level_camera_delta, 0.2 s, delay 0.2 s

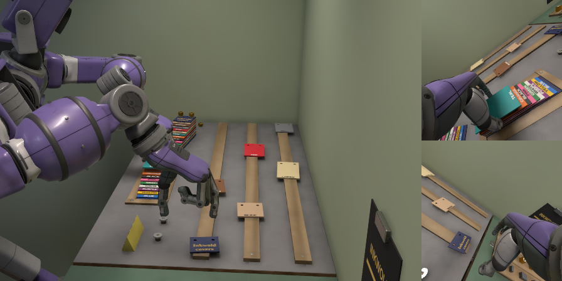R -39 436 805, 0 100 0, 100 0 -8, 49, tips 15 3 125, 15 90 126, 6 43 74, -10 40 66. L -137 505 1221, 2 100 -1, -100 2 8, 35, tips 15 -11 125, 15 -79 125, 6 -45 62, -10 -43 56. Base. Camera 558, 0 35 94, 100 0 0

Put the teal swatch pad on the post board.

R500500500500500500501t500500500i500500500m500500500r500500500 L500509500500500500485t500485499i501514499m500500500r500500500 B500500500
